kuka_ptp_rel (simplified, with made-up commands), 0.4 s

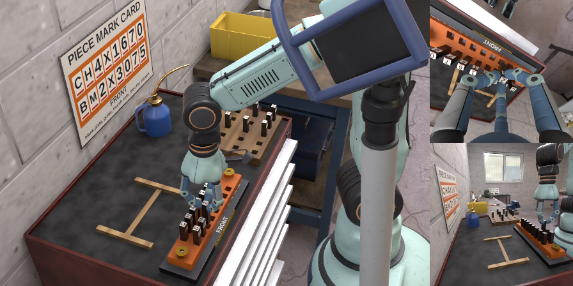R joints -25 -8 122 -3 58 -64, 292 140 125, -1 2 -100, -1 100 2, 11, tips 0 -11 146, 13 8 146, -12 7 146. Torso joints 266. Base. Camera -55 838 933, 32 -70 -64, -92 -40 -2

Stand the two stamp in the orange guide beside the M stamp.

PTP_REL {A1 0.70, A2 -0.29, A3 0.98, A4 0.67, A5 -1.45, A6 -1.79}
GRIP(0.0)
